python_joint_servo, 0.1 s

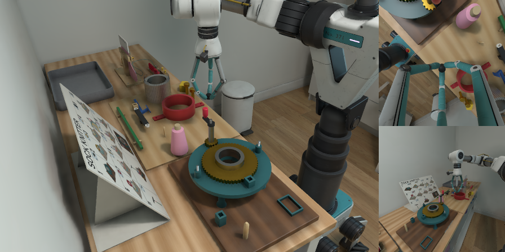R joints 117 70 -97 126 -78 96 -50, 378 -247 159, 0 -1 -100, 29 -96 0, 11, tips 0 -11 198, 11 6 199, -11 7 199. Torso joints 255. Base. Camera 863 452 648, -41 -70 -58, -85 53 -5
arm.servo_j([2.044, 1.222, -1.701, 2.205, -1.362, 1.672, -0.876])
arm.gripper.move(0.011)
arm.move_thumb(0.000, -0.011, 0.198)
arm.move_index(0.011, 0.006, 0.199)
arm.move_middle(-0.011, 0.007, 0.199)
torso.move(0.255)
base.move(0.000, 0.000, 0.000)

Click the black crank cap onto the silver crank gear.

arm.servo_j([2.100, 1.036, -1.693, 2.093, -1.285, 1.667, -0.698])
arm.gripper.move(0.000)
arm.move_thumb(0.000, 0.004, 0.193)
arm.move_index(-0.010, -0.004, 0.191)
arm.move_middle(0.011, -0.006, 0.190)
